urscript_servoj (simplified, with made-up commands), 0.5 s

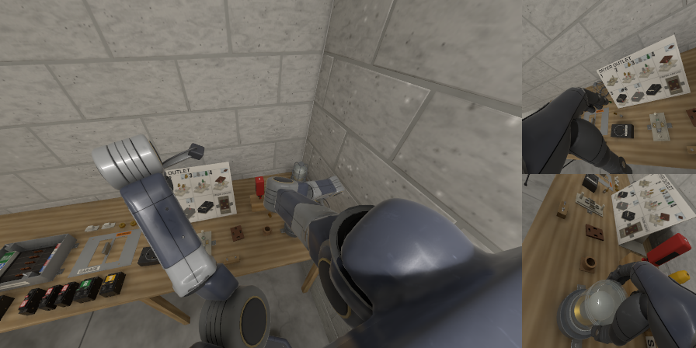R joints 23 63 104 59 -45 -91 -137, 396 -486 126, 0 0 -100, 75 66 0, 66, tips 15 7 124, 24 88 125, 6 88 125, -10 40 59, -21 40 54. L joints -68 68 44 93 -60 -97 -3, 492 -33 470, 0 0 -100, -100 0 0, 96, tips 15 12 123, 21 -106 124, 4 -106 125, -13 -107 122, -28 -104 102. Torso joints 828. Base. Camera 100 -53 836, 60 -44 -67, -59 -81 0
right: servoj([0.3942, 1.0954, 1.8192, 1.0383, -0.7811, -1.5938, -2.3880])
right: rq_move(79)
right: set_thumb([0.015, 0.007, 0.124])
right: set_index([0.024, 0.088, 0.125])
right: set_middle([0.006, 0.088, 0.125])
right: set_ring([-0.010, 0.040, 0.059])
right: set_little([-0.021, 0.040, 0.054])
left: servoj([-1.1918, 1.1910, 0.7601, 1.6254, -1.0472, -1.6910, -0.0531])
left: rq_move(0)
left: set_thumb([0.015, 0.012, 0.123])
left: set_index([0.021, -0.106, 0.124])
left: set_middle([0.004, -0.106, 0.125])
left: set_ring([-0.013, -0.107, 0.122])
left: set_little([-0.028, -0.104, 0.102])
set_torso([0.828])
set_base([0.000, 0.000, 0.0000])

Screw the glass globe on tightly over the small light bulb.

right: servoj([0.1147, 1.2468, 2.2185, 1.5006, -0.4459, -1.0288, -1.9326])
right: rq_move(118)
right: set_thumb([0.017, 0.035, 0.120])
right: set_index([0.023, 0.075, 0.125])
right: set_middle([0.006, 0.073, 0.123])
right: set_ring([-0.011, 0.042, 0.057])
right: set_little([-0.022, 0.042, 0.051])
left: servoj([-1.1909, 1.1910, 0.7609, 1.6195, -1.0464, -1.6881, -0.0492])
set_base([0.000, 0.000, 0.0002])
